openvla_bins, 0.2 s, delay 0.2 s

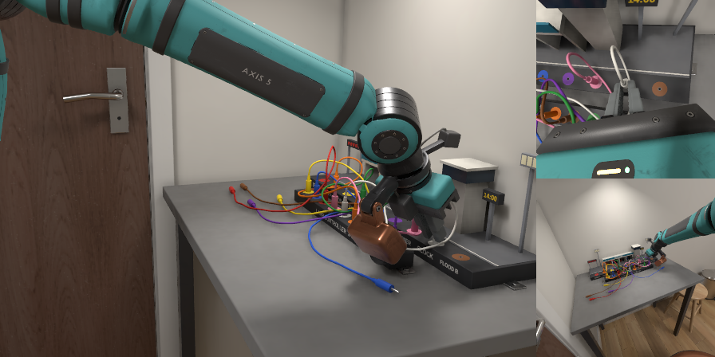R 265 85 847, 45 70 55, 61 20 -77, 10. Camera 342, 1 -97 -25

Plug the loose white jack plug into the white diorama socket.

128 128 128 128 128 129 59
